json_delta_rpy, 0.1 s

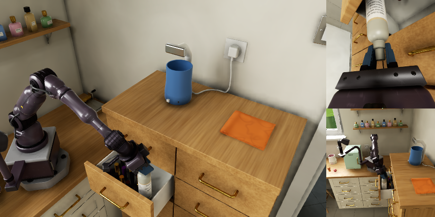R 458 -294 1040, 50 9 -86, -18 98 0, 24. Camera 407 -891 1722, 15 80 -59, 98 -18 0

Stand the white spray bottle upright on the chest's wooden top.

{"arm": {"position": {"x": -1.5, "y": 2.0, "z": 23.0}, "rotation": {"roll": -0.1, "pitch": 0.0, "yaw": -1.1}, "grip": 0.18}}
